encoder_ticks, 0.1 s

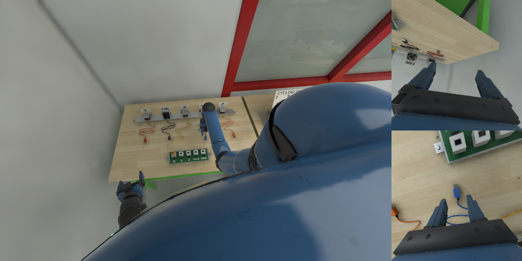R joints 17 11 87 2 -108 12, 455 -319 62, -15 8 -99, 48 88 0, 46. L joints -9 -41 128 -13 -34 16, 369 200 143, 82 0 -57, 0 100 0, 94. Torso joints 807. Base. Camera 89 -32 867, 45 -25 -86, -48 -88 0
2237,2177,3037,2073,820,2190,46,1951,1587,3508,1903,1663,2225,94,807,0,0,2048

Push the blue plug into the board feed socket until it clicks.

2237,2178,3034,2074,818,2190,46,1951,1587,3508,1903,1663,2225,94,807,0,0,2048
